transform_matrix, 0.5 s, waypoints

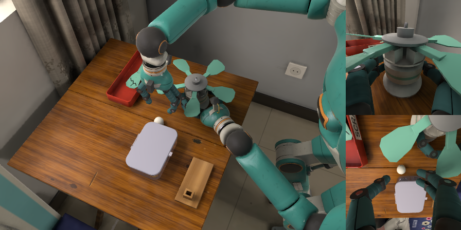R 578 -82 733, -1 1 -100, -96 29 1, 56, tips 0 -37 145, 12 36 147, -12 36 147. L 474 -169 678, 54 -83 -14, -84 -55 0, 68, tips 0 43 145, 12 -42 147, -12 -42 146. Base. Camera 460 447 1451, 9 -56 -82, -99 -9 -4
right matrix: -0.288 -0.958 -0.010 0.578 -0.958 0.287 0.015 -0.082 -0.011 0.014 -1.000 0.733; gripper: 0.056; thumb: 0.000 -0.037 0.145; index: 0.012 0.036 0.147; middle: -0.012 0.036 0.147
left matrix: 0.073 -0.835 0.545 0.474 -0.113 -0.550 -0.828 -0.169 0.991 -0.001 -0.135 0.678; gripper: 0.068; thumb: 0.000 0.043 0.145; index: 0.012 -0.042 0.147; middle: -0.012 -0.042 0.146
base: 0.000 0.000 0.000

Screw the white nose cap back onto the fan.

right matrix: -0.111 -0.994 0.001 0.590 -0.994 0.111 0.012 -0.073 -0.012 0.001 -1.000 0.680
left matrix: 0.077 -0.834 0.546 0.474 -0.111 -0.552 -0.827 -0.170 0.991 0.003 -0.135 0.678; gripper: 0.054; thumb: 0.000 0.007 0.135; index: 0.012 -0.011 0.140; middle: -0.012 -0.010 0.140
